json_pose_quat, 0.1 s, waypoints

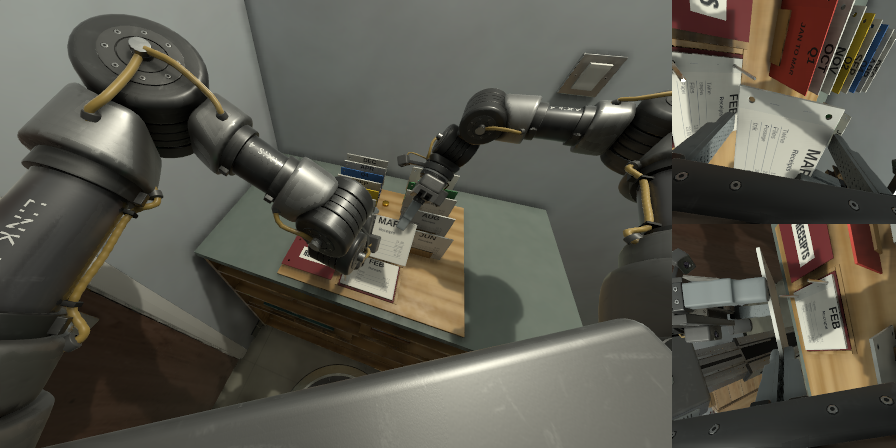R 428 -232 191, -43 60 -67, 61 -35 -71, 3. L 431 -150 166, 54 -47 -70, 61 -35 71, 110. Base. Camera 125 -14 612, 62 -11 -78, -18 -98 0
{"right": {"position": [0.428, -0.232, 0.191], "rotation": [0.398, -0.820, -0.405, 0.066], "gripper": 0.003}, "left": {"position": [0.431, -0.150, 0.166], "rotation": [0.364, 0.809, 0.440, 0.136], "gripper": 0.110}, "base": [0.000, 0.000, 0.000]}

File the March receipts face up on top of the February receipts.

{"right": {"position": [0.428, -0.233, 0.191], "rotation": [0.393, -0.822, -0.407, 0.063], "gripper": 0.000}, "left": {"position": [0.431, -0.150, 0.167], "rotation": [0.360, 0.812, 0.439, 0.132], "gripper": 0.097}, "base": [0.000, 0.000, 0.001]}
